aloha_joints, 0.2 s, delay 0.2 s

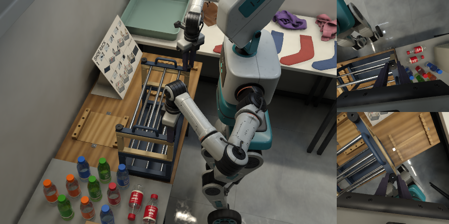R joints 145 34 -117 130 -49 72 126, 284 -122 1061, 0 0 -100, -75 -67 0, 29. L joints 118 70 -95 122 -71 103 -143, 348 303 1060, 0 0 -100, 29 96 0, 29. Torso joints 365. Base. Camera 373 1164 2174, 0 -66 -75, -100 -4 4
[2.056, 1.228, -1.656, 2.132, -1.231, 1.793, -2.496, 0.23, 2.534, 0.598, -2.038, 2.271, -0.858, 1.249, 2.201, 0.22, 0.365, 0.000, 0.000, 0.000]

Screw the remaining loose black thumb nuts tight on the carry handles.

[2.063, 1.229, -1.663, 2.131, -1.228, 1.792, -2.867, 0.00, 2.610, 0.564, -2.118, 2.273, -0.807, 1.193, 2.504, 0.00, 0.365, 0.000, 0.000, 0.000]
